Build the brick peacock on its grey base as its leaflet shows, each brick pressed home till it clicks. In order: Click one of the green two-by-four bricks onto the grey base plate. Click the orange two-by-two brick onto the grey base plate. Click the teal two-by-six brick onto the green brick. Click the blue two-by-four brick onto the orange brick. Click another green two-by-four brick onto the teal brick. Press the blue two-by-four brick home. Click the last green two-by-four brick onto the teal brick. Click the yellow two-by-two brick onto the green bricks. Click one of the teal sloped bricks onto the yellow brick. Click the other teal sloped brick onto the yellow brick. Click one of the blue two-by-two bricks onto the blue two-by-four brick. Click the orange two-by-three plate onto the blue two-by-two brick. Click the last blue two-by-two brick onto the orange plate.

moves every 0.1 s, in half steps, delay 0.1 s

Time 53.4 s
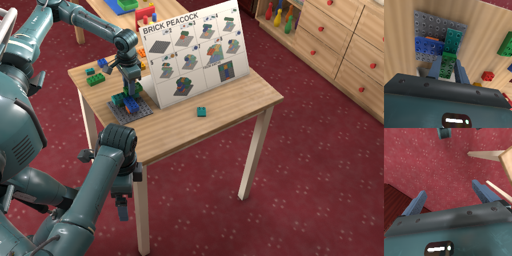C547 R471716389500600500495500600110e445674320 L457754527500600501447499585031e391692561

L496522501
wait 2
L498510500
L500500500498498502514
L500498500
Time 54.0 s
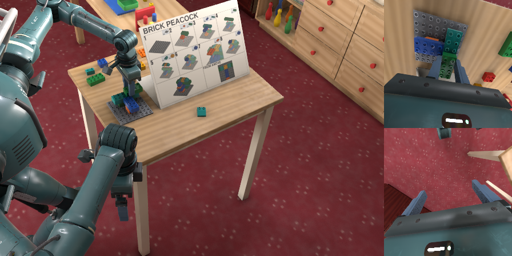C547 R471717389500600500495500600110e445674320 L457754527500600500447500585031e391692561

hold
hold
hold
hold
L500490500
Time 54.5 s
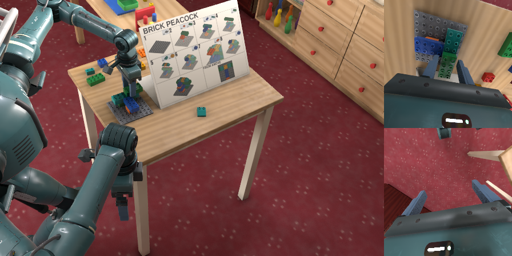C547 R471716389500600500495500600110e445674320 L457754527499600500446500584045e391692561

L500478498
L501472496
L503476491
L505484473
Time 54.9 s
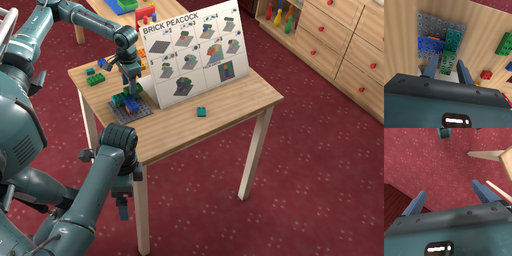C547 R471716389500600500495500600110e445674320 L457750527500600500446500584045e391692561

L510492453
L512500445
L511504449
L506502468e523492494
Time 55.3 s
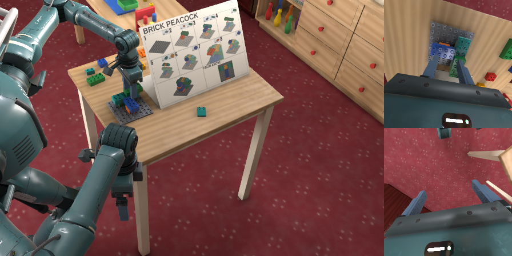C547 R471716389500600500495500600110e445674320 L459748517499600500446500584045e397691560

hold
hold
L500500500500500500464
L500500500
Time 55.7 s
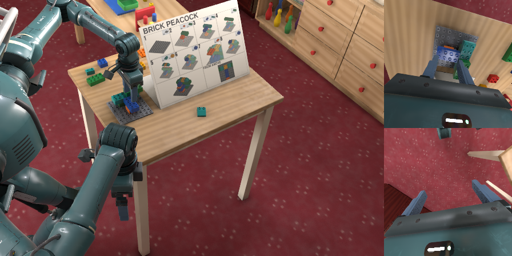C547 R471716389500600500495500600110e445674320 L460748515499600500446500584045e400690560

hold
hold
hold
hold
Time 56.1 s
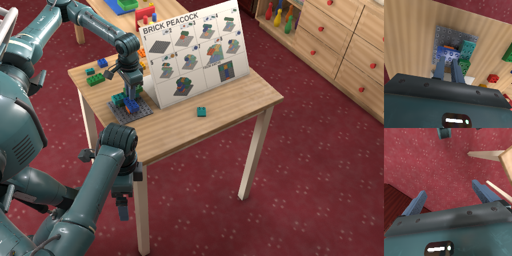C547 R471716389500600500495500600110e445674320 L460748515499600500446500584012e400690560

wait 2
L500502500
L500514500
L500528500
L500530500
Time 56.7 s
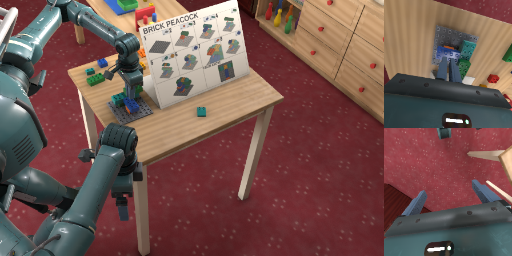C547 R471716389500600500495500600110e445674320 L460749515499600500446500584007e400691560

L500522500
L500516500
L498512500
L498512500
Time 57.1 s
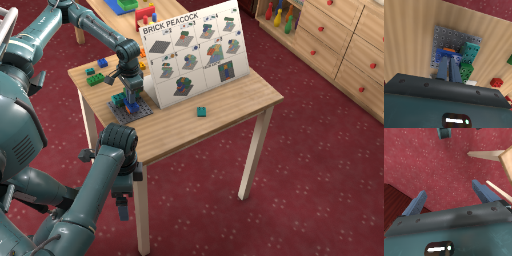C547 R471716389500600500495500600110e445674320 L460755515499600500446500584007e401692559

L498514500
L498518502
L498524502
hold
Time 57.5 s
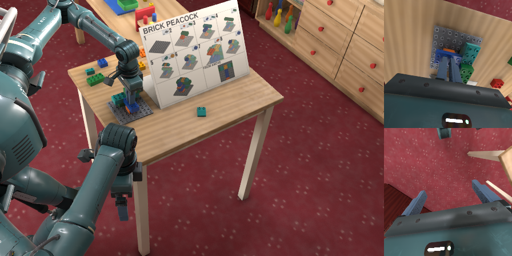C547 R470716389500600500495500600110e445674320 L460755515500600500446500584007e400692560

hold
hold
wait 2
L498510500
L500498500
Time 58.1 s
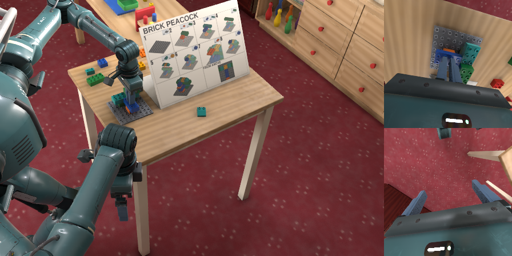C547 R470716389500600500495500600110e445674320 L460755515500600500446500584007e400692560

L502484500
L502472500
L500468500
L500472500
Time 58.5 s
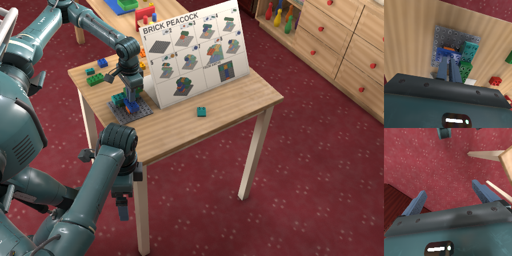C547 R471716389500600500495500600110e445674320 L460751515499600500446500584007e400691559

L500482500
hold
hold
hold
L495484505
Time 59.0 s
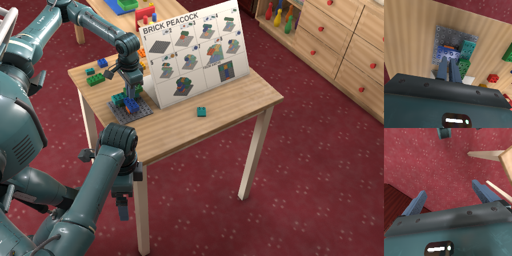C547 R471716389500600500495500600110e445674320 L460748515499600500446500584007e400691560

L486472515500500500538
L468478536500498500500
L448496558500496500500
L434510573500496500500
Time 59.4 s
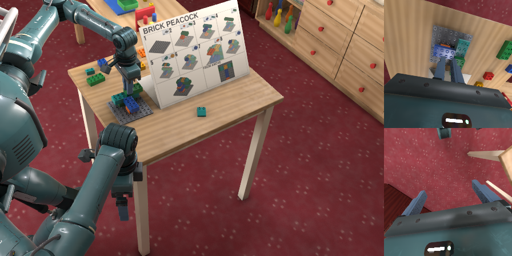C547 R471716389500600500495500600110e445674320 L458744517500600500446500584014e395691561

L430520576500496500500
L431524578500494500500e393518491
L431524578500494500500e397522484
L430524576500494500500e403520479
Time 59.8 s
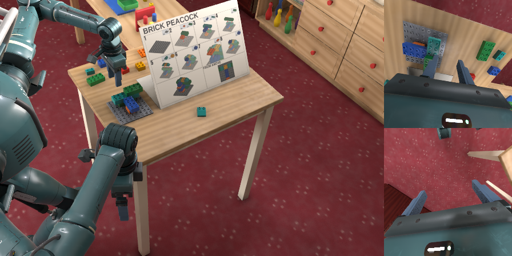C547 R471716389500600500495500600110e445674320 L442748534500600500443500582045e372694561

L432524573500494502500e412516475
L441524566500494502500e429508476
L453520553e447504479
L466516537502496502500
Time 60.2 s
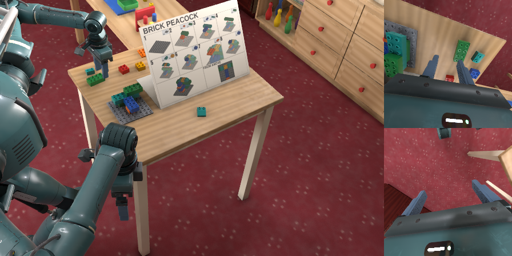C547 R471716389500600500495500600110e445674320 L428753549500600499439501579045e354697556

L478510524502496500500
L490506512
hold
L500500500
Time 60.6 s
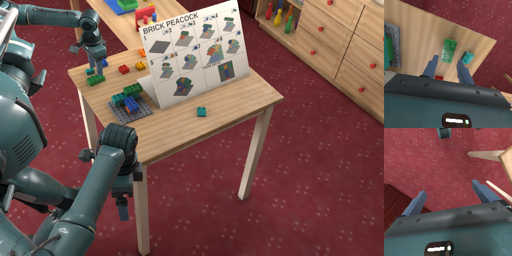C547 R471716389500600500495500600110e445674320 L423755555500600500438500578045e348697554

hold
hold
L502516498500500500505
L502532498
L502540500
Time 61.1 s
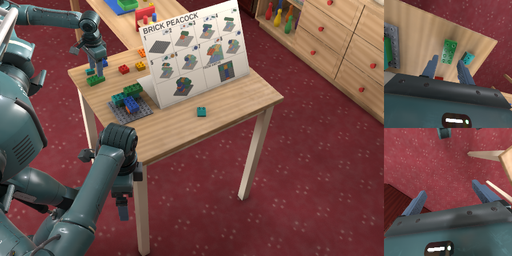C547 R471716389500600500495500600110e445674320 L423757555500600500438500578050e348697554

L500536500
L500528500
L500520500
L500512500
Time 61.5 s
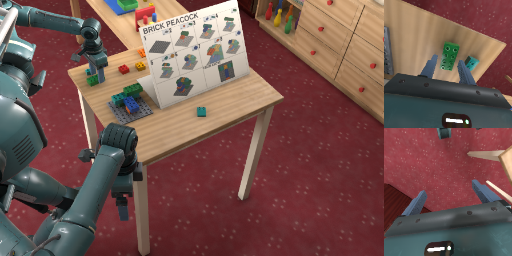C547 R471716389500600500495500600110e445674320 L423764555500600500438500578050e349696554

hold
hold
L500500500500500500460
L500500500500500500460
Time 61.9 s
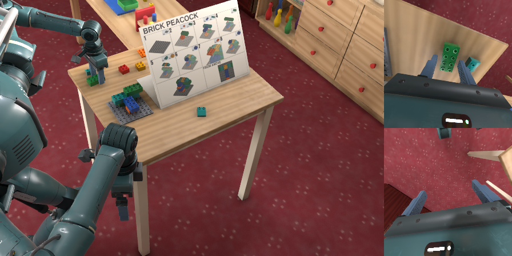C547 R471716389500600500495500600110e445674320 L423765555500600500438500578050e350696554

L500500500500500500460
L500500500500500500462
hold
hold
